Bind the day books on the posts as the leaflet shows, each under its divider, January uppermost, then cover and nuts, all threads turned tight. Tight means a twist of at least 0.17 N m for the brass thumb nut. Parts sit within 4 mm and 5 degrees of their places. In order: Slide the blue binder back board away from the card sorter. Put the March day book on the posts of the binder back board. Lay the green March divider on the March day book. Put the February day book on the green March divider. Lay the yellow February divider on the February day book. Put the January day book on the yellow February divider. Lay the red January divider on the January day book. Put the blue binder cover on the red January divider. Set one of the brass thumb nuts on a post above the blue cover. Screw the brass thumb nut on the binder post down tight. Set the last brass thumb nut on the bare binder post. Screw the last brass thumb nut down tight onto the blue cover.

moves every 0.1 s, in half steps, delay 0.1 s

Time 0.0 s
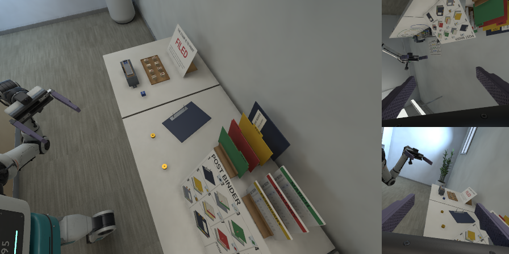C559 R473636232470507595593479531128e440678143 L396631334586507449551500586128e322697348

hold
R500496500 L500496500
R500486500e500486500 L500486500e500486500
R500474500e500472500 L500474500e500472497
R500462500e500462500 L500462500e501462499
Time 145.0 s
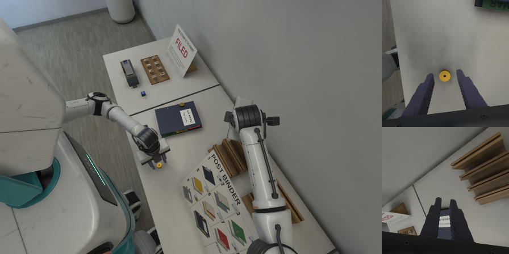C559 R542652351509584553478554419018e540608241 L463716330500600500586500551048e403657375

L498520499500500500492
hold
hold
hold
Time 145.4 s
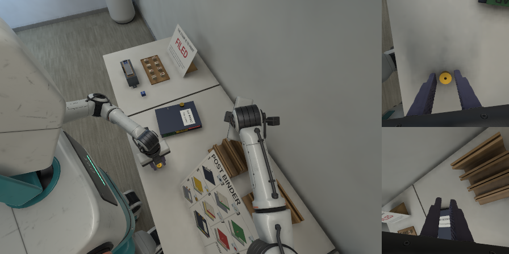C559 R542652351509584553478554419018e540608241 L462720330500600500586500551038e403658375

L502500501500500500462
hold
L500500500
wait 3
L501470506500496500500
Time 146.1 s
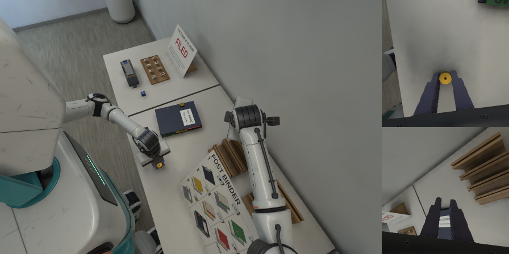C559 R542652351509584553478554419018e540608241 L462720330500600500586500551024e403658375

L500444516500492500500
L501446537500480500500
L500460557499468502500
L504472571497464500500e475464534
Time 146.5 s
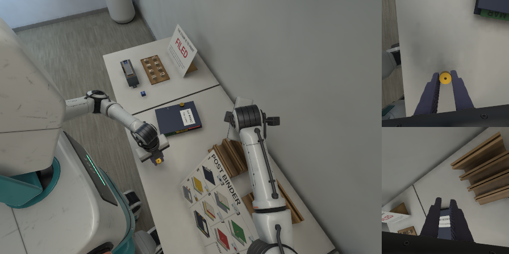C559 R542652351509584553478554419018e540608241 L462711334500600500582500558024e402655377

L509480577497464500500e475462534
L513484583500464500500
L513486588500464500500
L515484592500464500500
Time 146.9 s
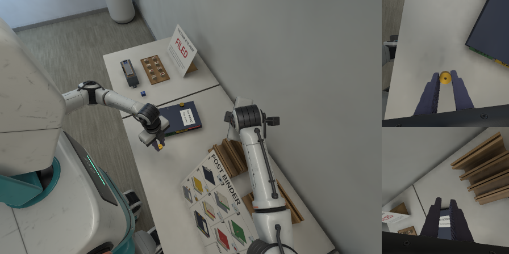C559 R542652351509584553478554419018e540608241 L464706350500600498563501578024e397649384

L517482596500464500500
L515482595500464500500
L512482593500464500500
L510484588503466500500
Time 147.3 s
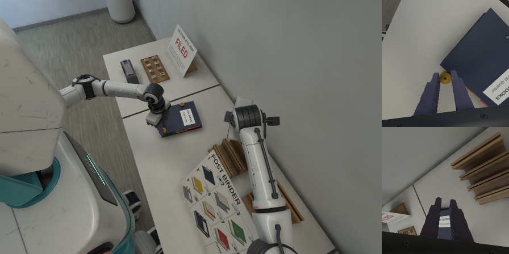C559 R542652351509584553478554419018e540608241 L467702371500600497539502592024e394644387

L509486587503464500500
L507490583503464500500
L505494579503464500500
L503500575503464500500
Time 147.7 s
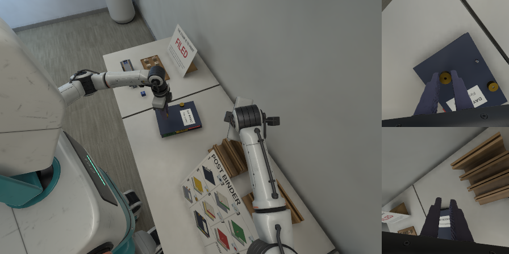C559 R542652351509584553478554419018e540608241 L469699390501600498513502599024e394640389

L502508571503466503500
L500522560503470503500
L499534543503470500500
L499526523503446500500
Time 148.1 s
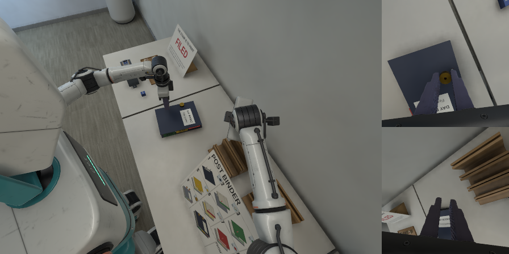C559 R542652351509584553478554419018e540608241 L469701405500600499487501599024e397639389

L499510507503416500500
L500500500501402498500
L500498500500400500500
L500500500500400500500e506518489
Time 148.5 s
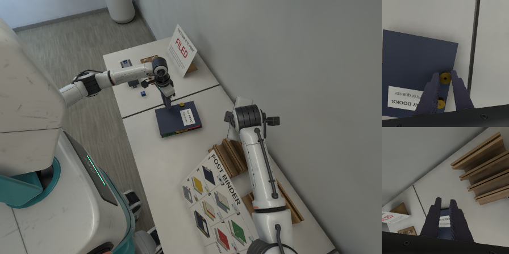C559 R542652351509584553478554419018e540608241 L469705408500600500436500577024e397642388

L500500500500400500500
L498500499500398500500
L500500500500404500500
L501500498500442500500
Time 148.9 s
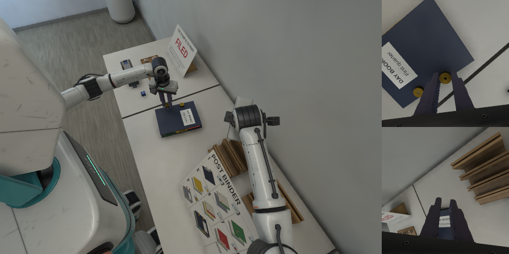C559 R542652351509584553478554419018e540608241 L469704409500600500401500511024e398645386

L500500500
L500500500499498502500
L500500500
L500498500500500500500
